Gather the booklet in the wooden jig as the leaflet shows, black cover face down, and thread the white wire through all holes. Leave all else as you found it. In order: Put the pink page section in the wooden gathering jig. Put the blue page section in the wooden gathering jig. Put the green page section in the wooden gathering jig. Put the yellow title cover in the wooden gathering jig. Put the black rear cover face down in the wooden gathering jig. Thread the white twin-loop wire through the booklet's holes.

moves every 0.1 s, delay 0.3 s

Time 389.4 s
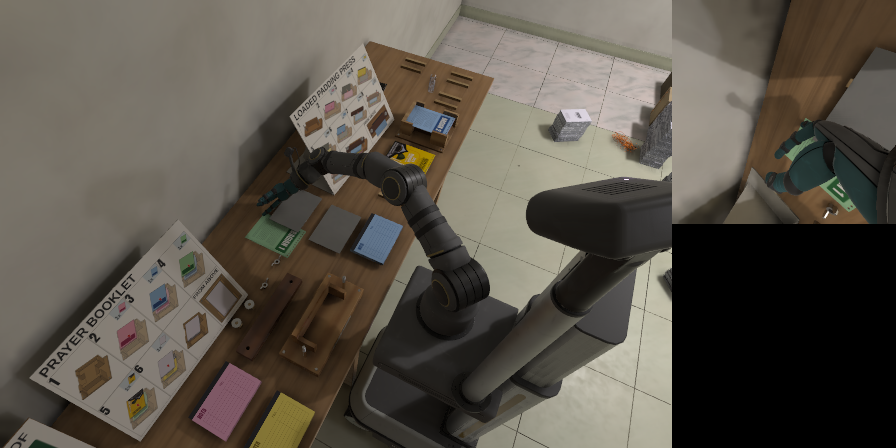C555 R444751441421493439478596517056t513523604i518555606m508628587e540697413

R501500501m495504495
Rm495505493
Rm496506491
R494501489m498506492
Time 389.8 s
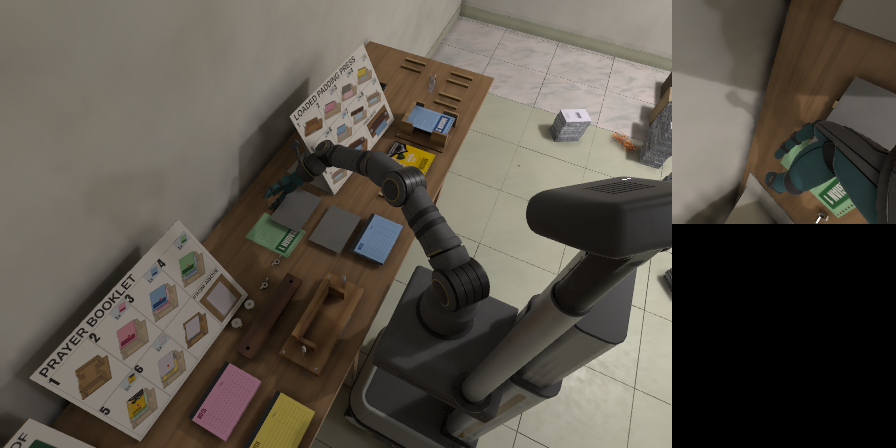C555 R449751449421492439478596517056t513523604i518555606m504627587e540701415

R482501467m500506492
R486502474m501506492
R508502515m500505492
R512504524m494505492
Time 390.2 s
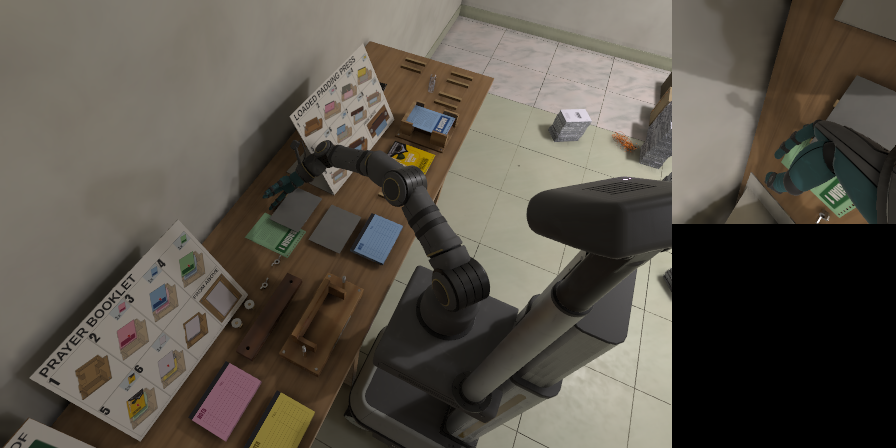C555 R448751447421492440478596517056t513523604i518555606m503629586e540700415

R494503491m492505492
R488502476m492505492
R505503508m491505492
R512504521m489505492
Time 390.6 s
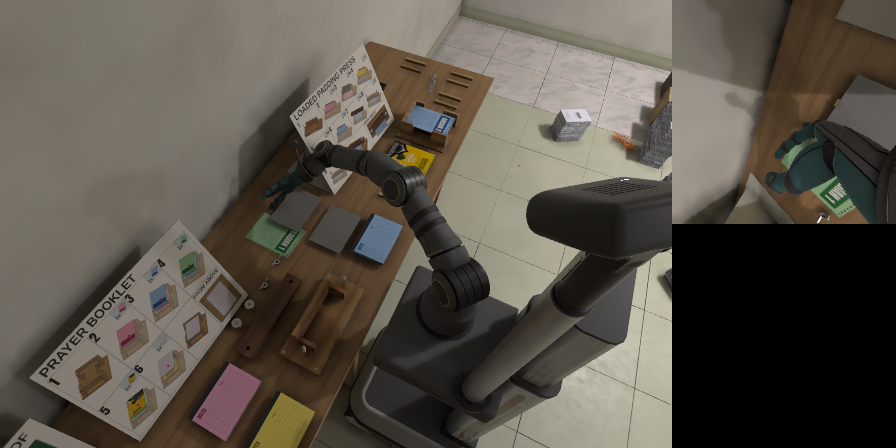C555 R448751448421493439478596517057t513523604i518555606m504629585e540700415

R494504489m491504492
R488503476m498505492
R505504508m502505492
R511505521m503505492
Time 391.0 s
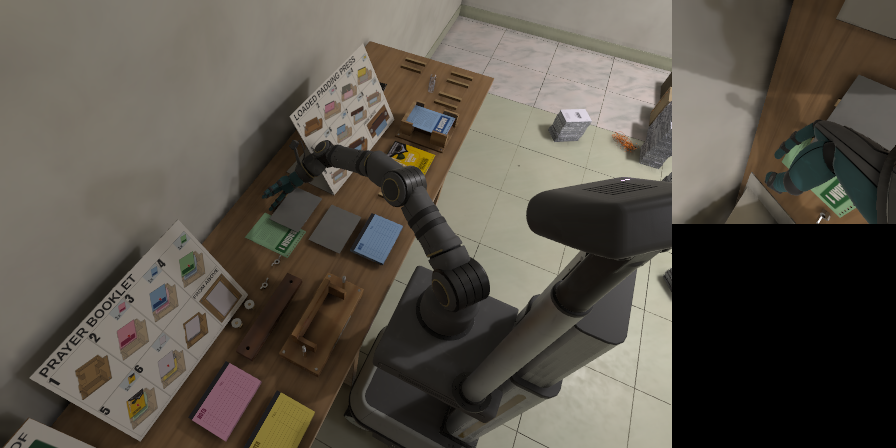C555 R448751448421492439478596517056t513523604i518555606m499629586e540700415

R494503489m504505492
R488502476m506506492
R505502509m503505492
R512503522m496505492
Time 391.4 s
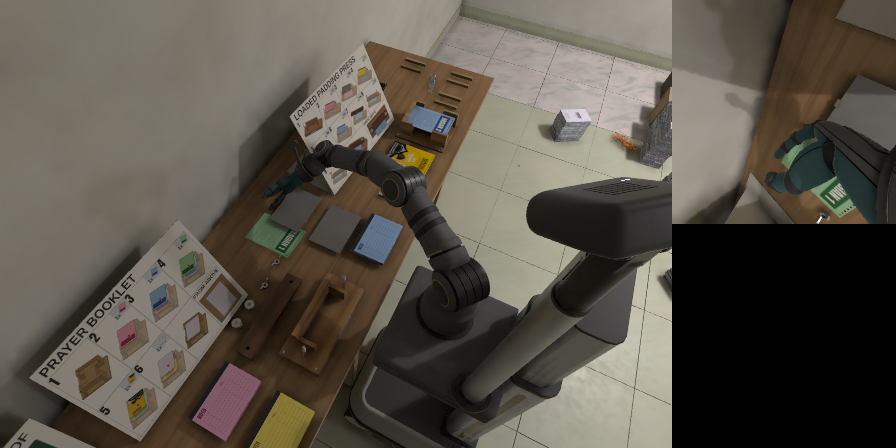C555 R448751448421493439478596517056t513523604i518555606m502628587e540700415

R494503490m491505492
R487502476m487505492
R505502508m484505492
R512504522m484504491
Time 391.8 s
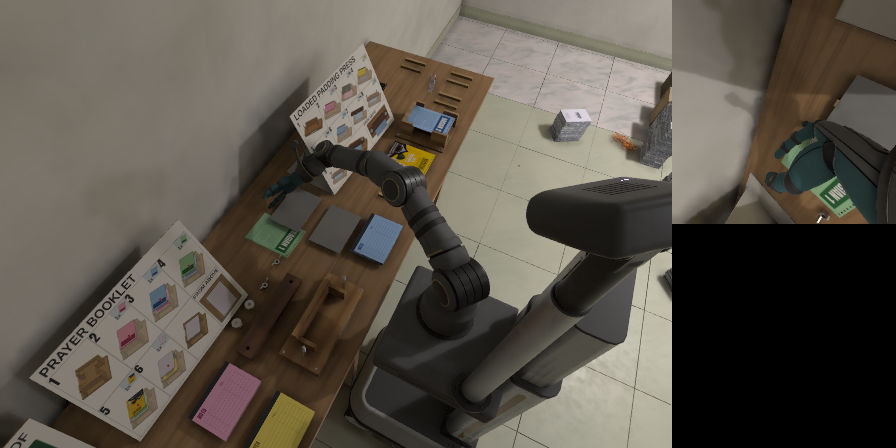C555 R448751448421493440478596517057t513523604i518555606m508630585e540700415

R495504489m486504491
R488503476m496505491
R505503508m504506492
R510506519m508502499
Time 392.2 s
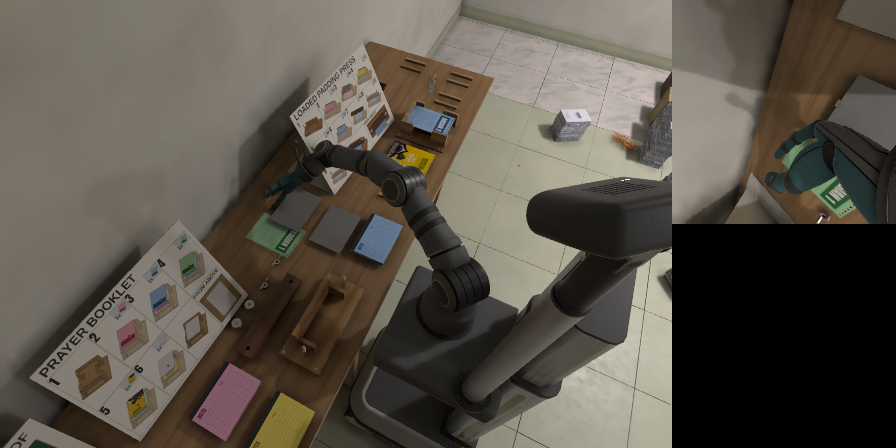C555 R448751448421492439478596517056t513523604i518555606m496628586e540700415

R493504488m513500502
R488502476m514499502
R505501509m509500498
R512501522m497499501
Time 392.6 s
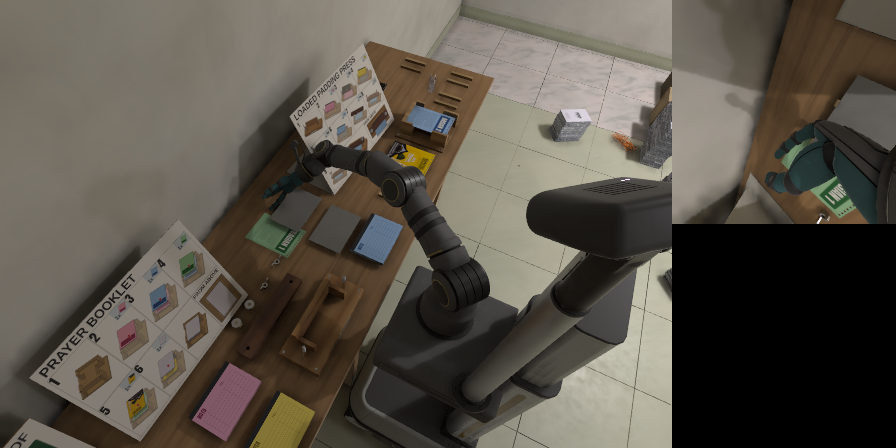C555 R448751448421493439478596517056t513523604i518555606m502628586e540700415

R494501489m491500500
R487499475m490500500
R505499509m485501499
R514500525m487501499
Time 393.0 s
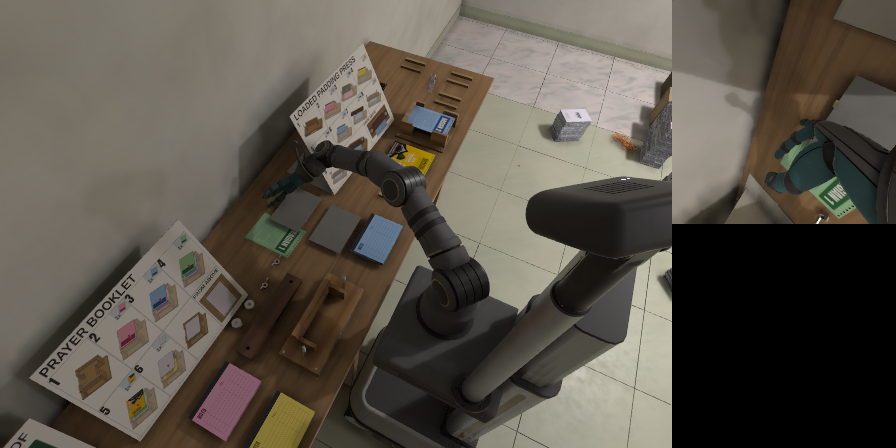C555 R448752448421493440478596517056t513523604i518555606m512628586e540701415

R495501490m494501499e502496499
R487501475m502505495
R505501509m508507492
R513502525m512508489
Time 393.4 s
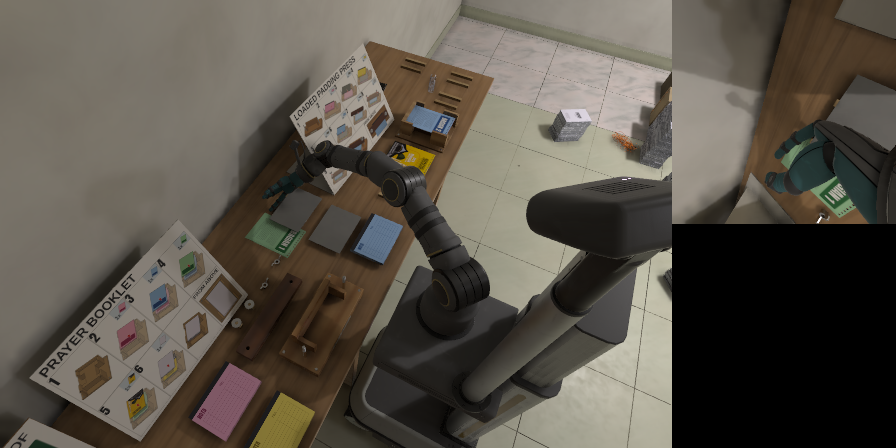C555 R448751448421492440478596517055t513523604i518555606m498626588e540700415

R495502491m513505492
R487501475m506505492
R505501509m497506492
R513501524m485506492
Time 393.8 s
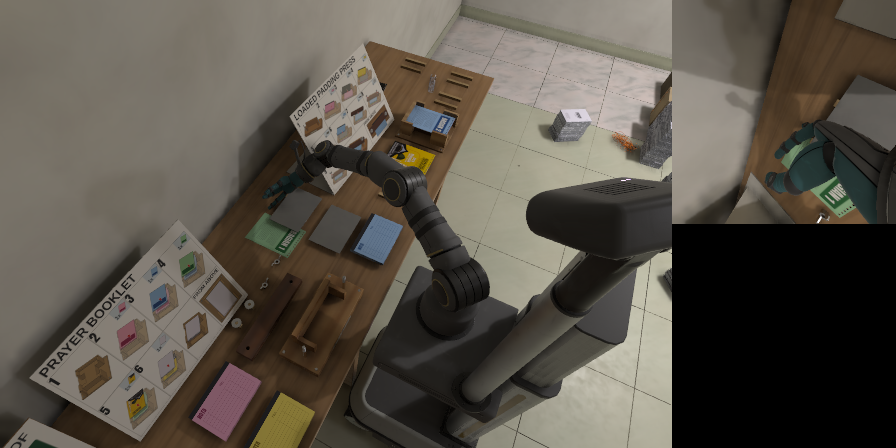C555 R448751448421492440478596517056t513523604i518555606m508629586e541701415

R495501491m485505492
R488502476m485505492
R506503508m484504492
R513504522m484504491
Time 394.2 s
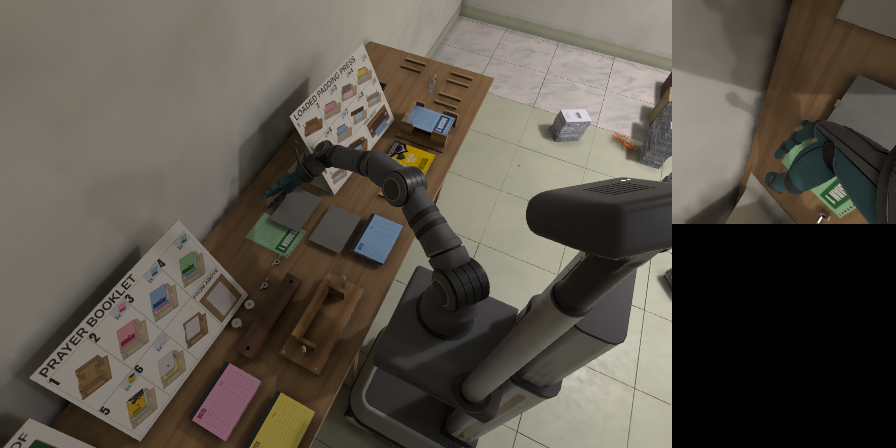C555 R448751448421492440478596517057t513523604i518555606m508630584e541701415

R495504490m486504491
R486503472m497505492
R499504496m504506492
R512506521m509505492
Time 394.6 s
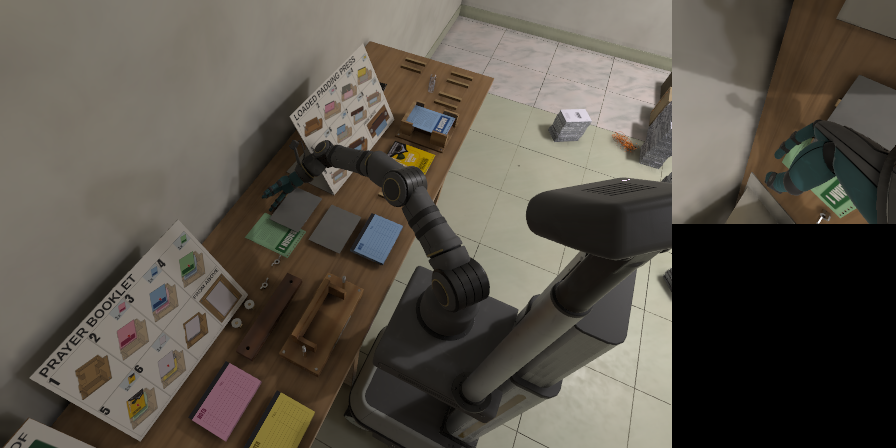C555 R448751448421492439478596517056t513523604i518555606m497628587e541701415

R511505522m511505492
R507502511m513505492
hold
Rm501505492
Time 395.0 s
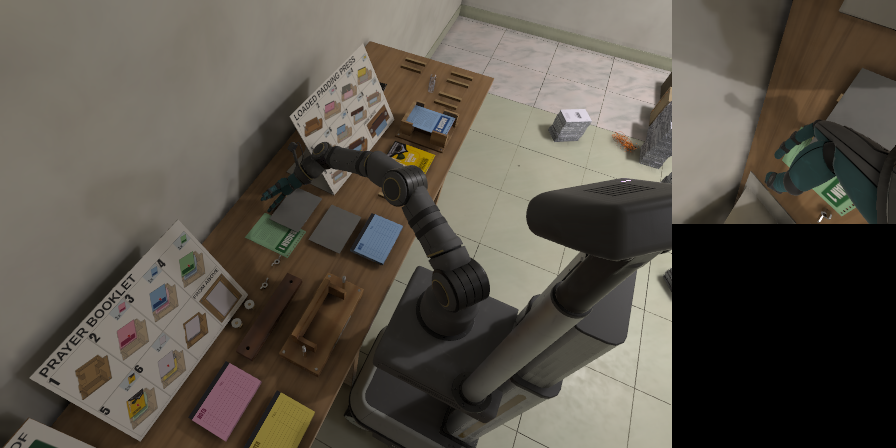C555 R448751447421493439478596518056t513523604i518555606m503628587e540699414

Rm491506492
R493501489m485506492
R482501467m485505492
R486502474m484505492
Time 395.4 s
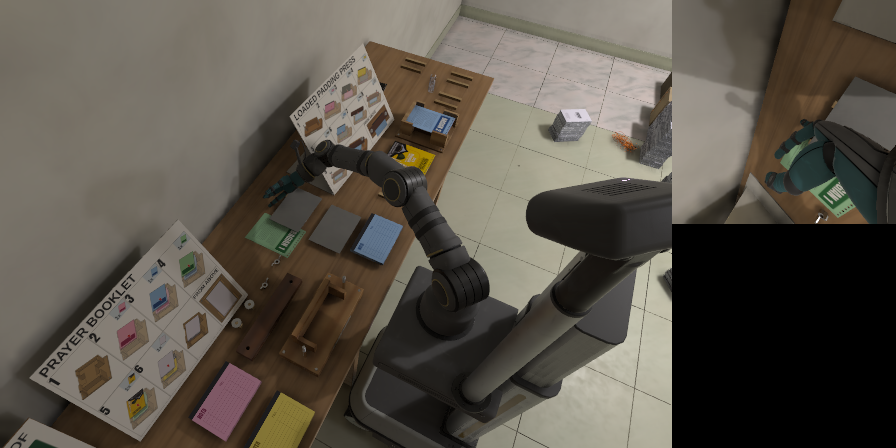C555 R449751449421493439478596517057t513523604i518555606m513629585e541701415

R508503515m485504492
R515504527m485501494
R497504491m491502494
R488502476m503506493
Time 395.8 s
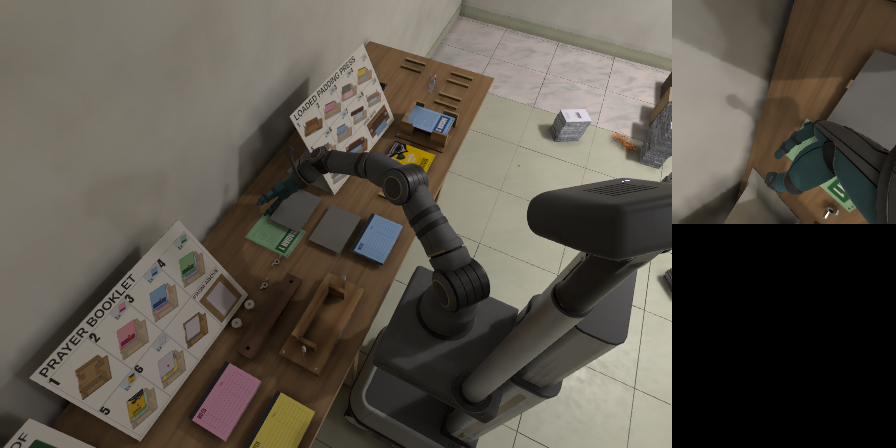C555 R445750442421493439478596518057t513523604i518555606m503630584e540697413

R505501508m513505496
R509505519m515497506
R492503489m515494508
R487501476m512493507
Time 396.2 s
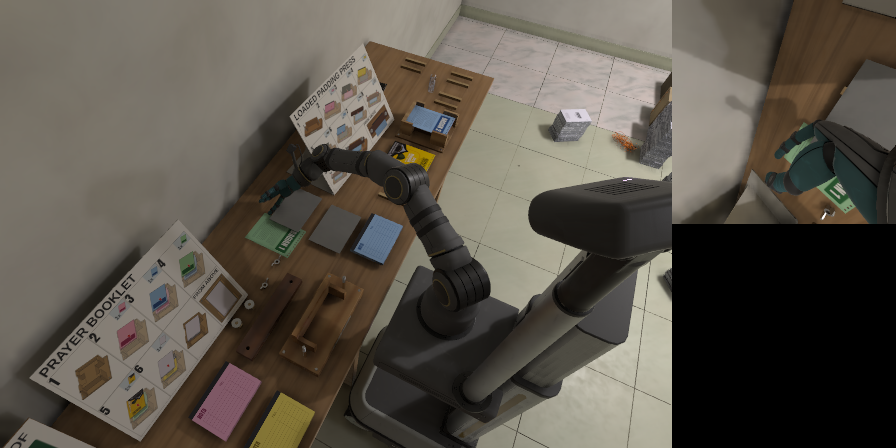C555 R446750443420494440479596519057t513523604i518555606m499630582e540697414

R505499509m501498502
R514500525m492504497
R496500491m489506494
R487499475m492506494
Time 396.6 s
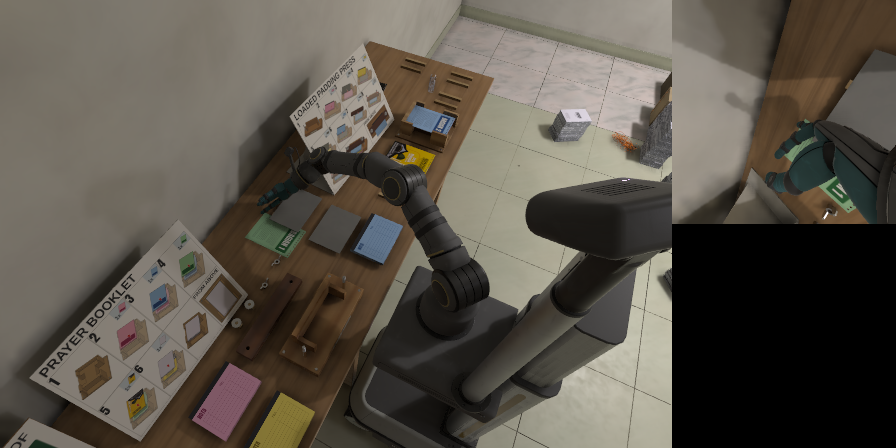C555 R445752442421493439478596517053t513523604i518555606m515623591e540697413

R505499509m496504495
R514500525m496506492
R495501491m496506492
R487500475
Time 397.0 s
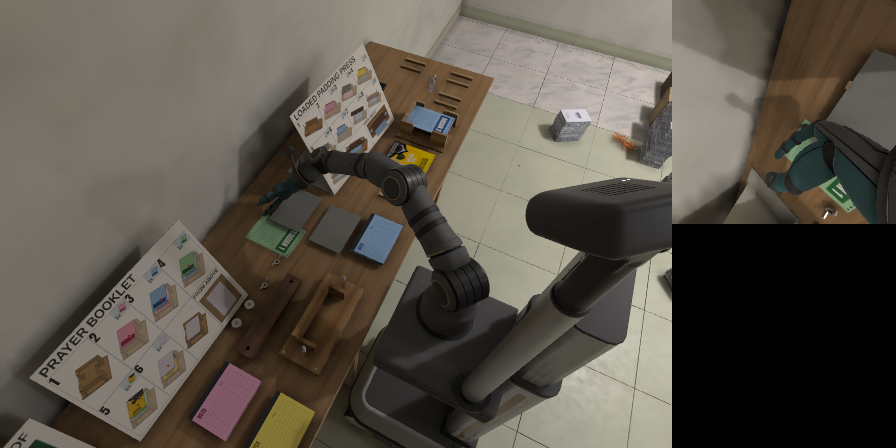C555 R445751442421492439478596517055t513523604i518555606m505627588e540697414

R505501508m496506492
R511503521m493505492
R494503489m493505492
R488502476m496505492
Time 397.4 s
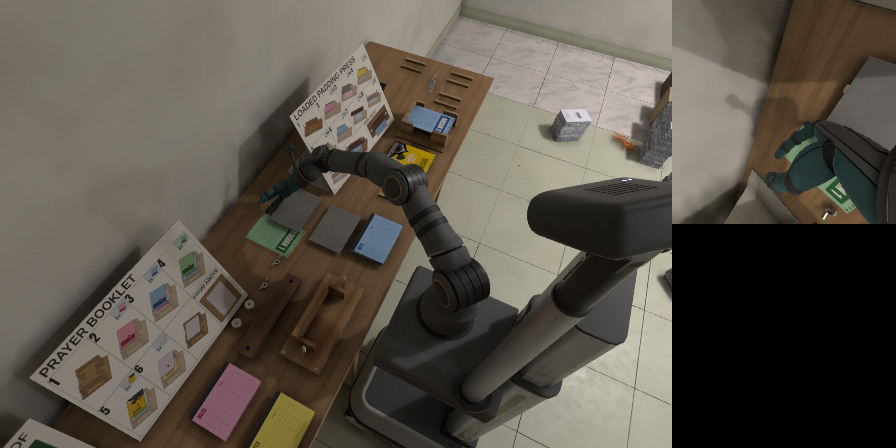C555 R446751443421493440478596518058t513523604i518555606m507631583e540697414

R505503508m497505492
R512505521m496505492
R494503489m497505492
R488502476m501505492
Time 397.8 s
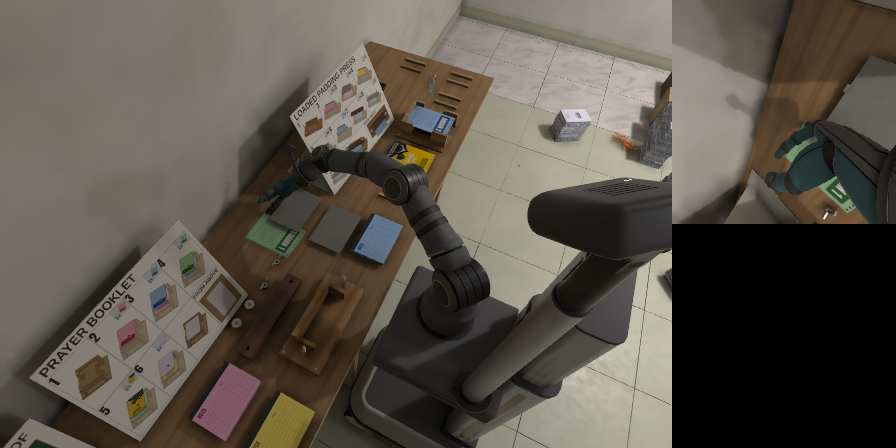C555 R446750443421493440478596518057t513523604i518555606m504631583e540697413

R505503508m501505492
R512504521m499505492
R494503490m498505492
R488502476m497505492
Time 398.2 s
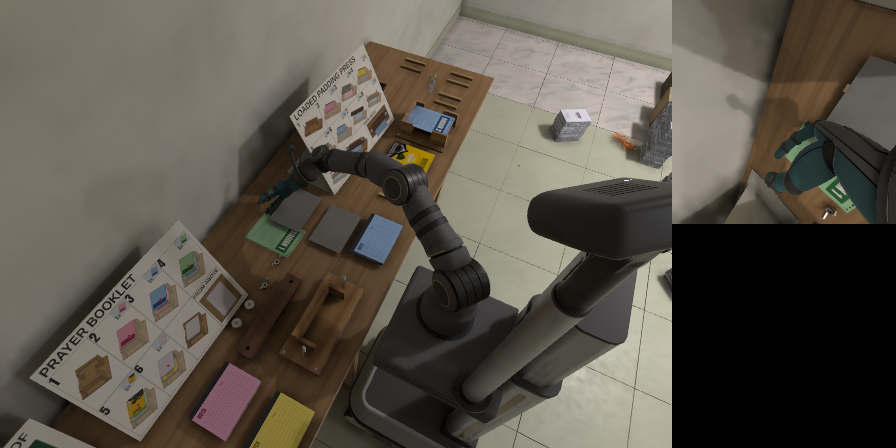C555 R446751443421493440478596518057t513523604i518555606m506631583e540697413

R505502509m494505492
R512503522m490505492
R494503489m489505492
R488503475m493505492
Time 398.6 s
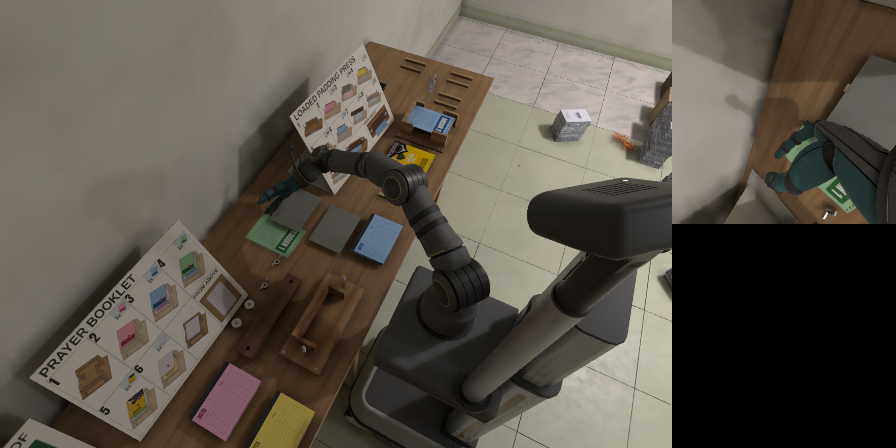C555 R445751443421493440478596518057t513523604i518555606m508631583e540697413

R505503508m495505492
R511505521m496504492
R494504489m498504493
R488502475m504505492
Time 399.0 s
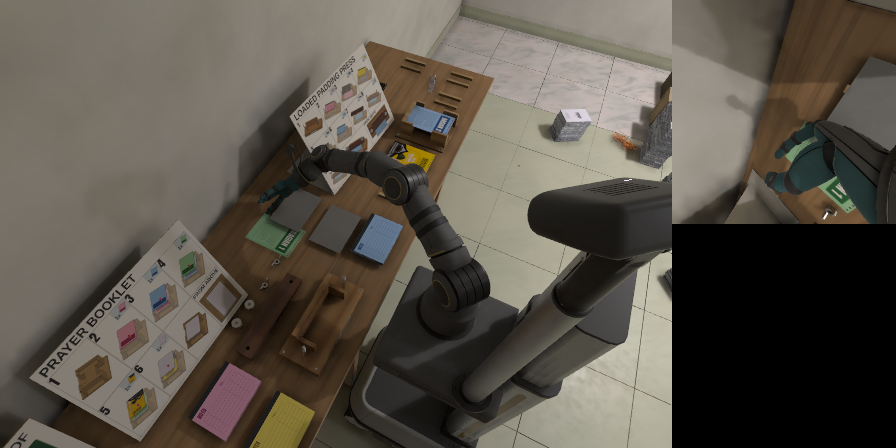C555 R446750443420493440478596519058t513523604i518555606m503632582e540697413

R505503508m506505494
R511504521m504499502
R494503490m501495508
R488501476m498494508
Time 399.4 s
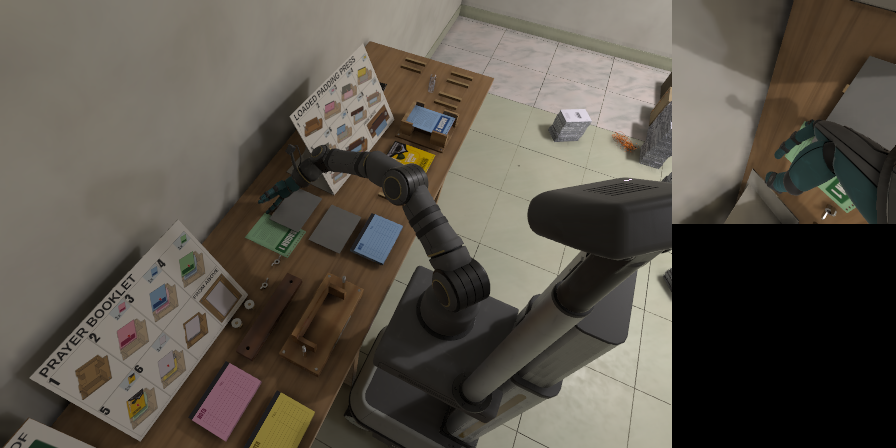C555 R446751443421493440478596518057t513523604i518555606m505631581e540697413

R505500509m493494507
R514500525m495500500
R495500490m499504495
R484499470m501505494
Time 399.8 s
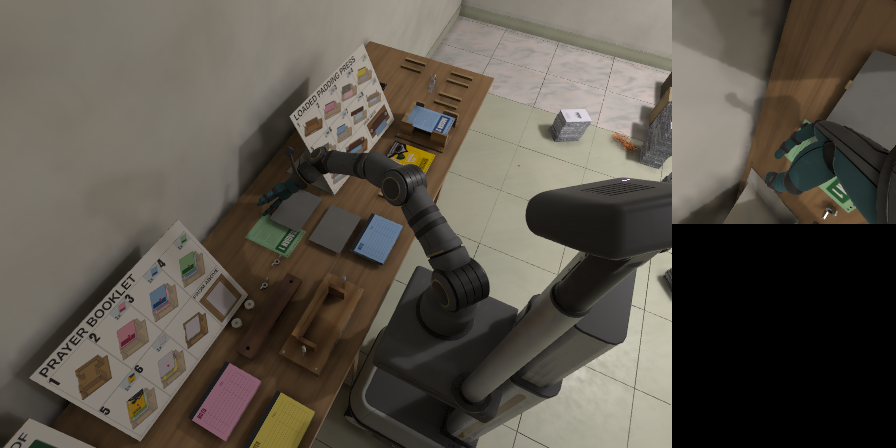C555 R445751442421493439478596517054t513523604i518555606m506625591e540697413

R499499497
R512503522m495498503
R512502523m491496504
R506500510499500500500m492499500
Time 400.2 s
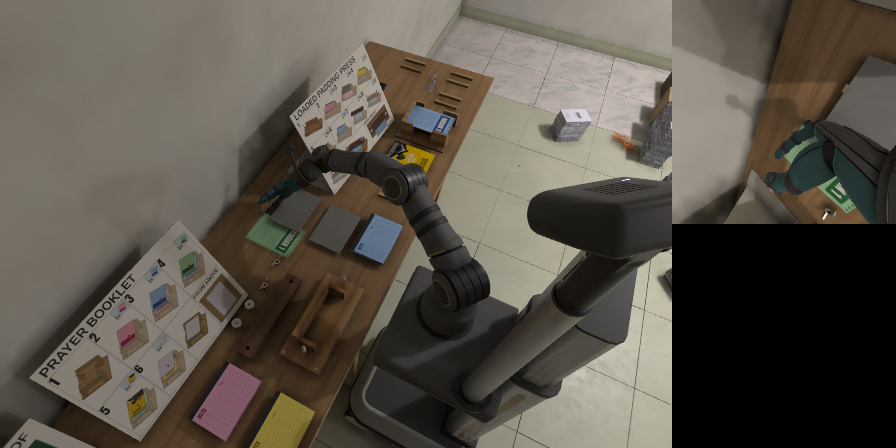C555 R446751443420494440479596518058t513523604i518555606m508631582e540697413

R502500502m495502497
Rm501504496
Rm507506494
R493501489m512507492
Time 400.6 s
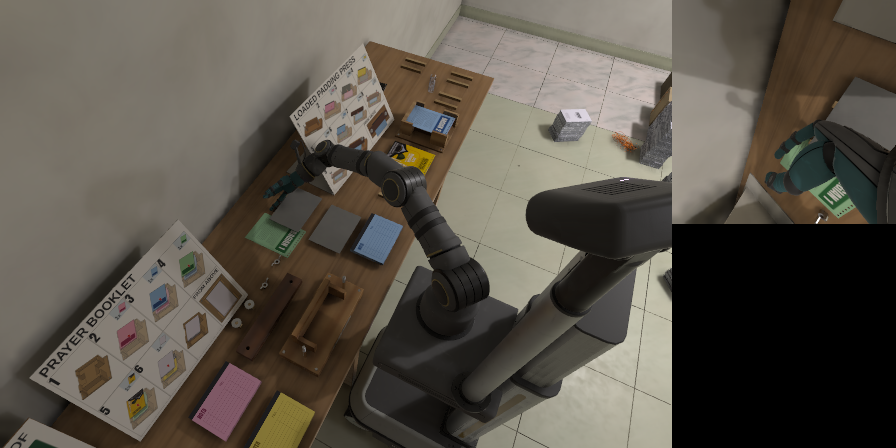C555 R449751449421493439479596517055t513523604i518555606m498626588e540701415

R481501468m515508489
R486501476m512507488
R508501516m500506491
R514502527m485506492
R495502491m484506492
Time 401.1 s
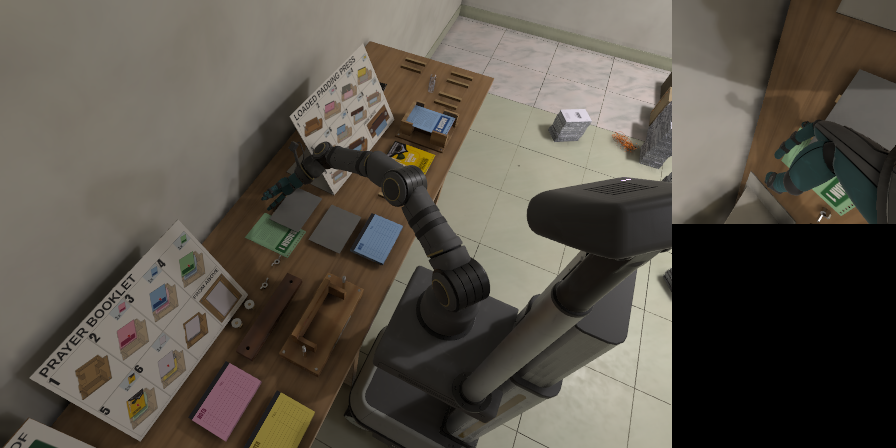C555 R448751447421493440479596517056t513523604i518555606m508629586e540698414

R488502476m484505492
R505503508m484504492
R513505522m485501496
R495504489m485499498
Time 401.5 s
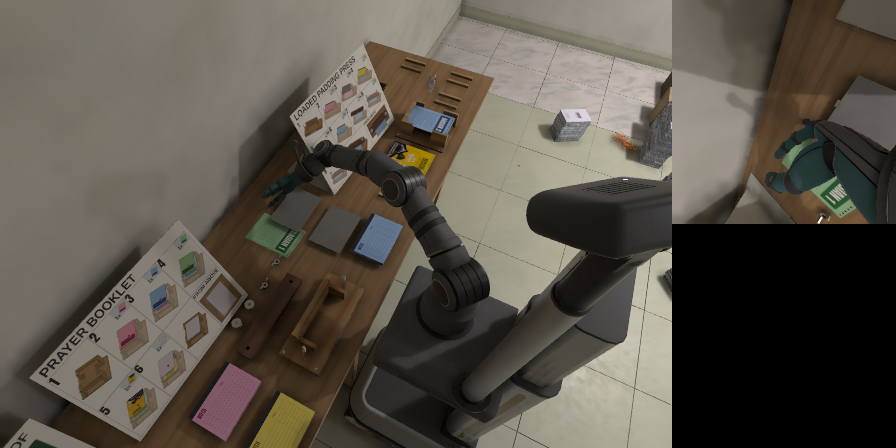C555 R448751448421493440478596517057t513523604i518555606m511631583e540699414

R488502475m493502498
R505502508m498500501
R510505519m503496507
R493503488m508498504
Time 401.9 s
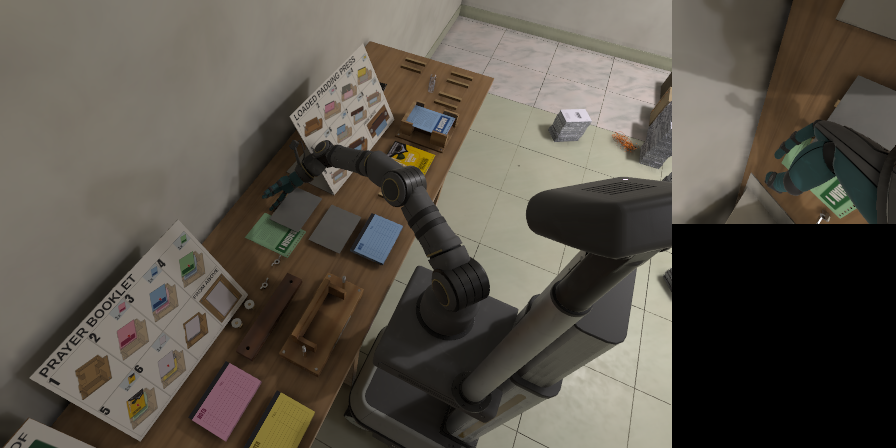C555 R448751448421493440478596517056t513523604i518555606m499628585e540699414

R488500475m514501499
R505499509m514504494
R510501521m505505492
R493501490m496506492
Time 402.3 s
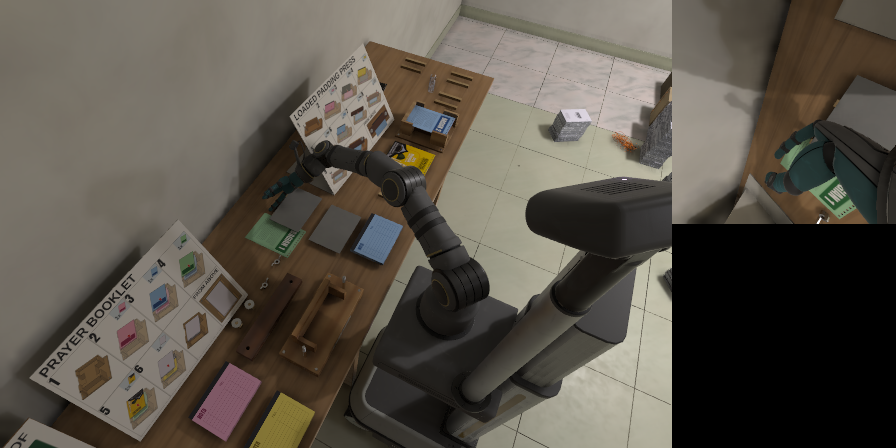C555 R447752446421493440479596517055t513523604i518555606m502626590e540699414

R487500475m491504496
R505500509m485506492
R513502523m484505492
R496502491m484504492
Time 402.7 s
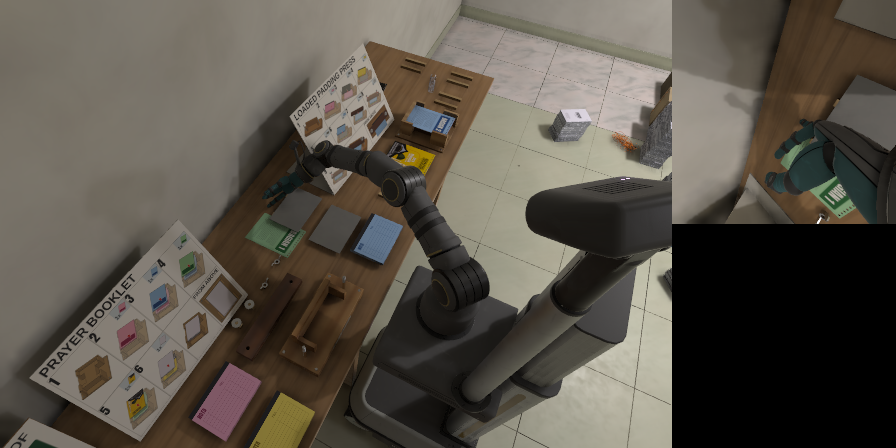C555 R447751446421493440479596517057t513523604i518555606m514629585e540699414

R489502476m486504492
R506503509m488504492
R512505521m490504491
R495504489m496505492
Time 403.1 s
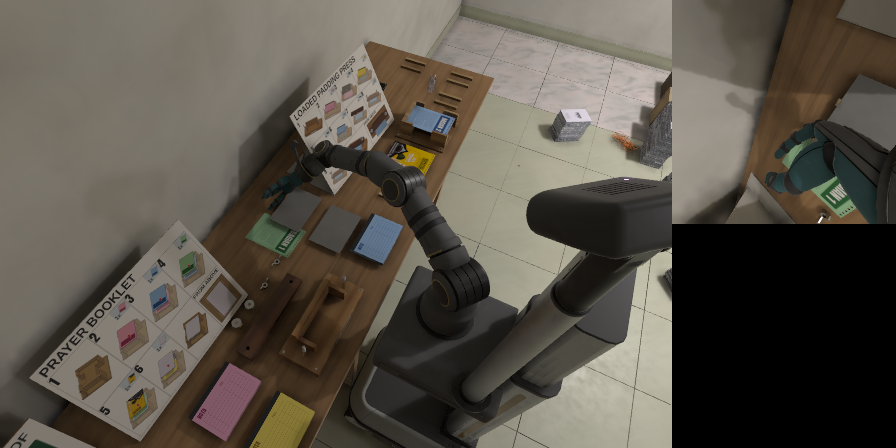C555 R448751448421493440478596517056t513523604i518555606m503629586e540699414

R488503476m508506493
R505504509m515506492
R510506521m516505492
R493504490m515504492
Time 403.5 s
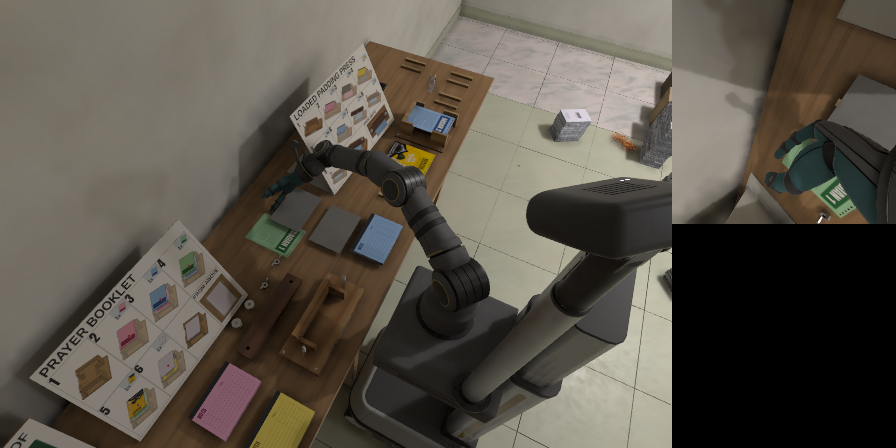C555 R447751447421493440478596518056t513523604i518555606m495628586e540699414

R488501476m506505492
R506501510m492504494
R513502525m485502498
R496502491m484503497
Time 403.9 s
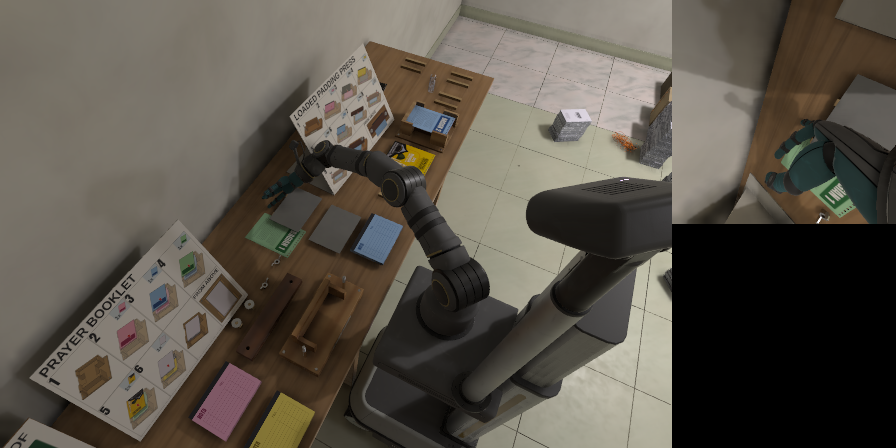C555 R447751446421493440479596517057t513523604i518555606m516631582e540699414

R488501476m484505492
R505502509m484505492
R513504522m484504491
R496504490m486504491
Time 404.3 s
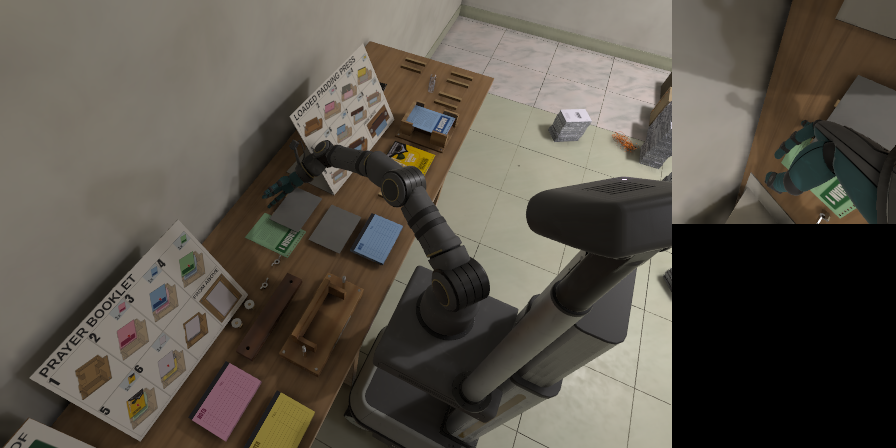C555 R447751447421493440478596517057t513523604i518555606m509630584e540699414

R489503476m495505492
R506504509m501505492
R511506520m505505492
R494504489m509505492
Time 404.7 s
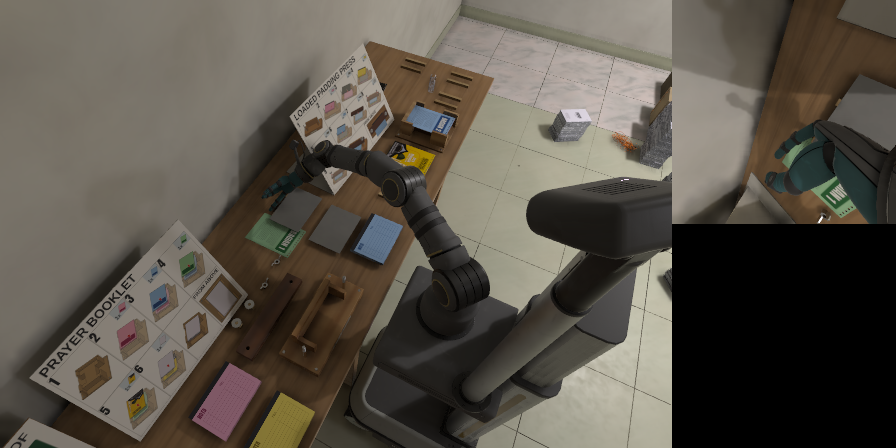C555 R448751448421493439478596517056t513523604i518555606m497628586e540699414

R488502476m513505492
R505502510m511505492
R512503523m501505492
R494502491m492505492
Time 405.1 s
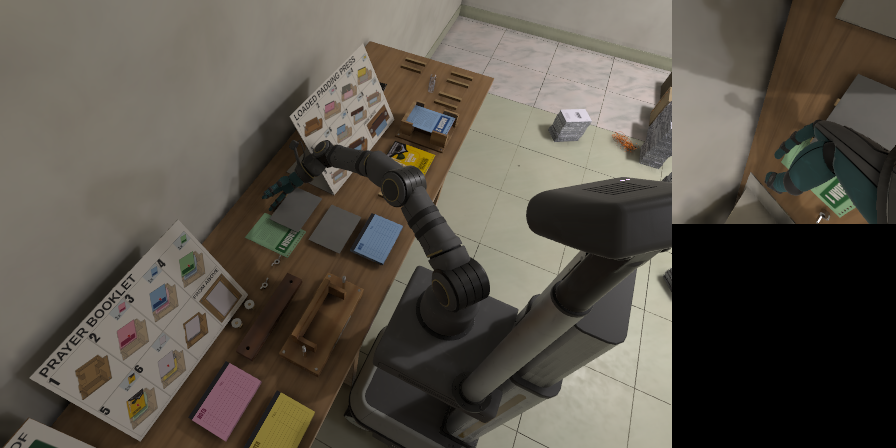C555 R448751448421493439479596517056t513523604i518555606m500628587e540699414

R486501472m485505492
R499502497m484505492
R515503525m484505492
R515503525m484505492
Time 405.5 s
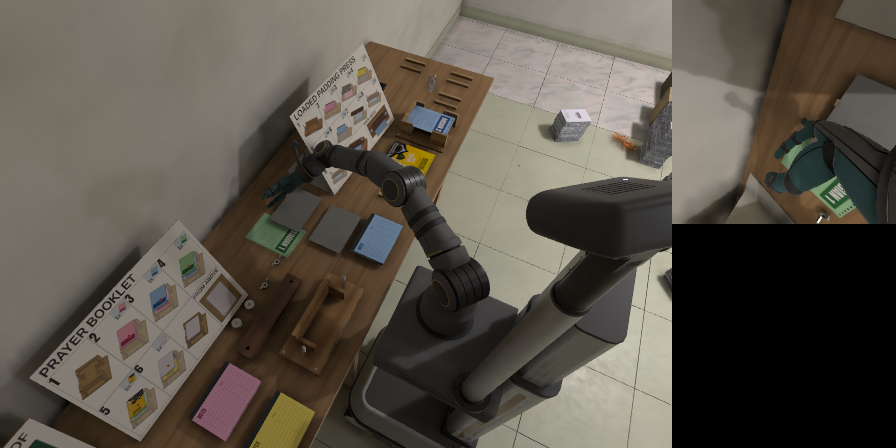C555 R448751448421493440479596517057t513523604i518555606m514630583e540699414

Rm487504492
Rm494504492
Rm501505492
Rm507505492
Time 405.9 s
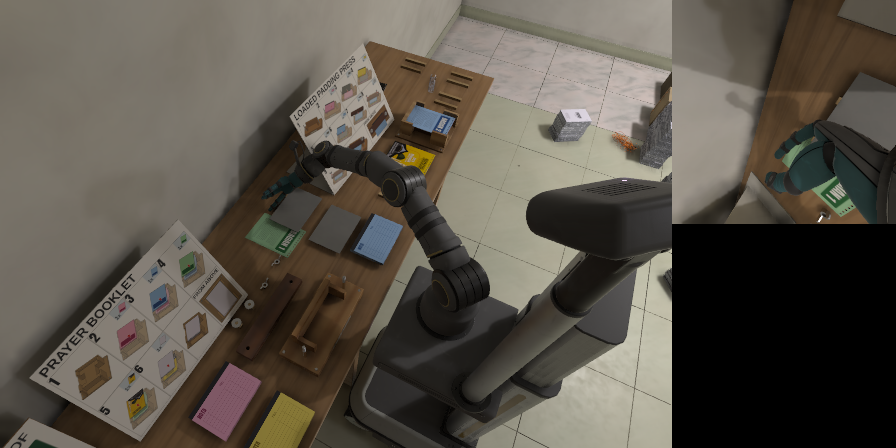C555 R448751448421493439478596517056t513523604i518555606m499629586e540700415

R494502489m513507491
R482502468m515505494
R487502476m515499501
R509501517m504494507
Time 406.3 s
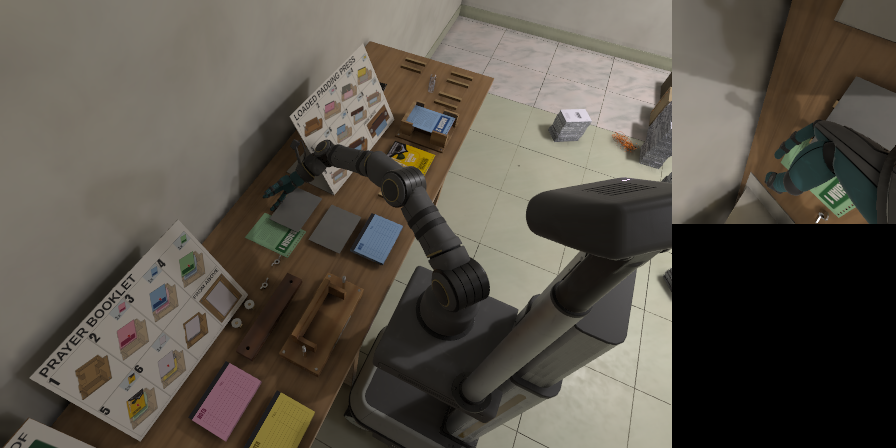C555 R449751448421492439478596517056t513523604i518555606m499627585e540701415

R514501527m489495508
R494501491m485498505
R486499474m490502499
R505499509
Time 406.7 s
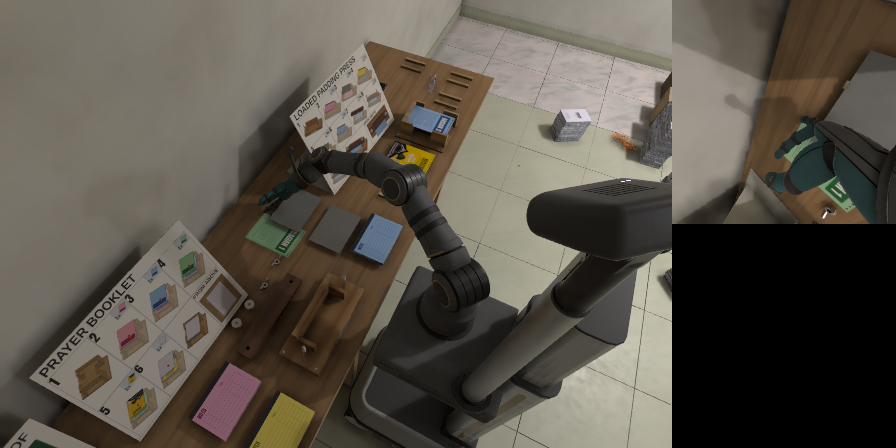C555 R446751444421493440479596517056t513523604i518555606m517628584e540698414

R514500525m498505493
R496501491m500506493
R487500475
R505501509m500506492
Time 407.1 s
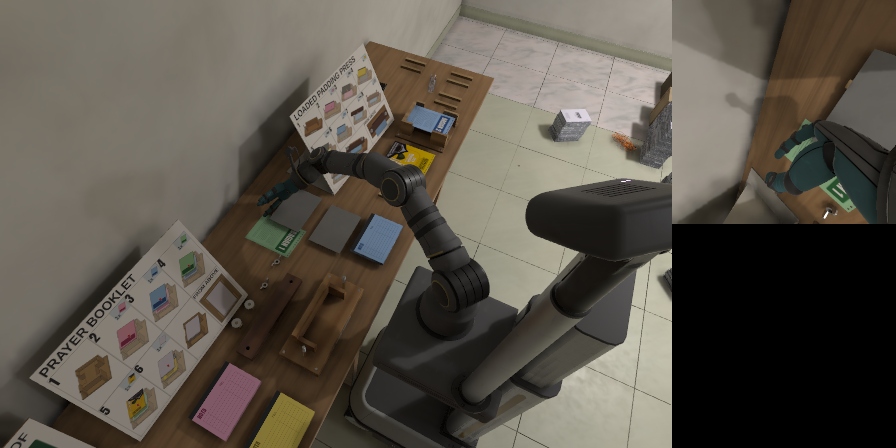C555 R446751444421493440479596517055t513523604i518555606m503626589e539698414

R513502524m497505492
R495502490m496505492
R488501475m495505492
R505502508m494505492
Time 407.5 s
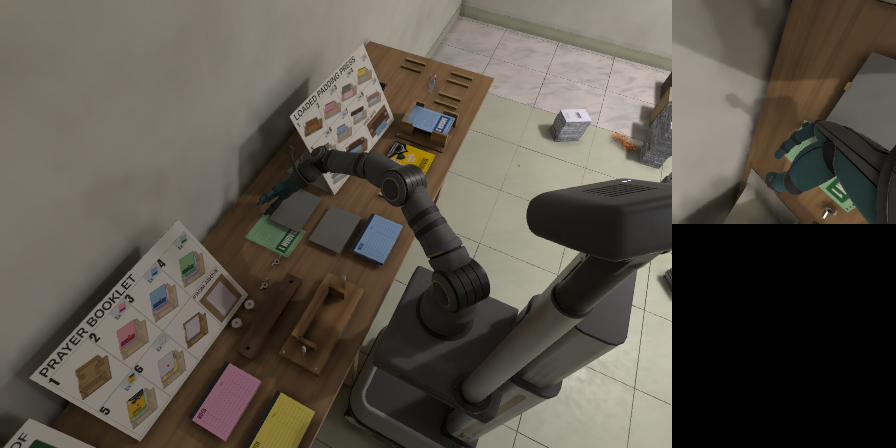C555 R446751444421493439478596517056t513523604i518555606m505629586e539698414

R512503522m491505492
R494503490m491505492e501497499
R488502476m496505492e500488496
R505503508m498505492e503509504
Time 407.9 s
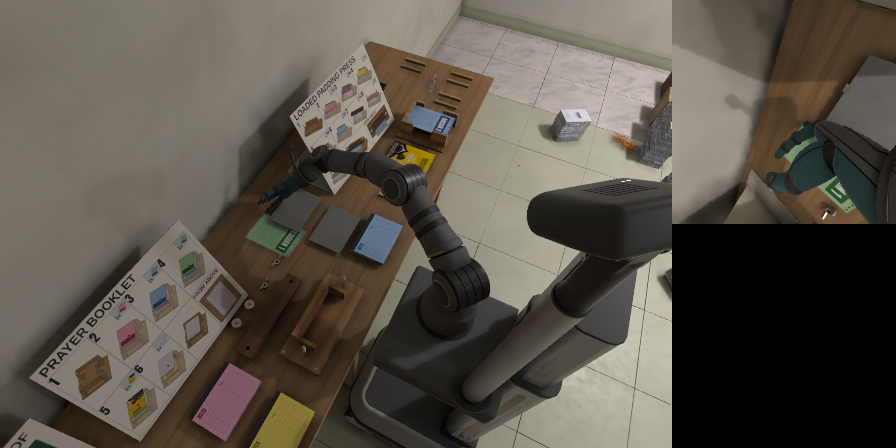C555 R446751443421494440479596518057t513523604i518555606m507631584e539698413

R511505521m499505492
R494503489m500505492
R488502476m504506492
R505503509m504505492
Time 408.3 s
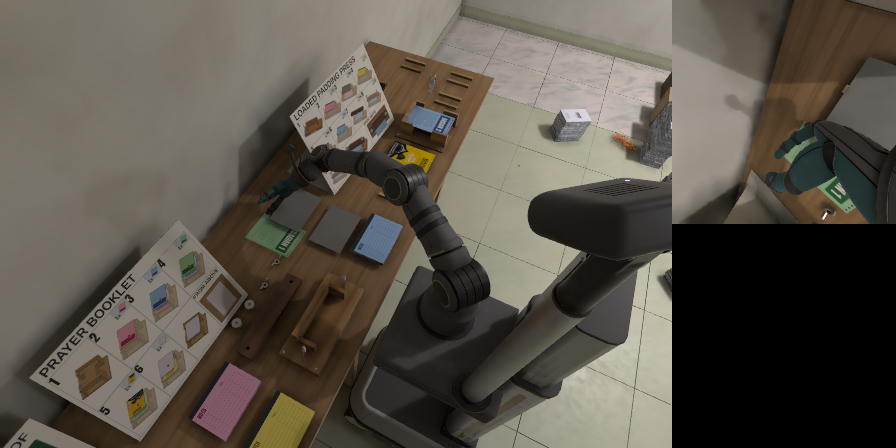C555 R446751444421494439479596518057t513523604i518555606m502630585e540698414

R512504522m500505492
R494503490m497505492
R486502472m494505492
R499502497m490505492
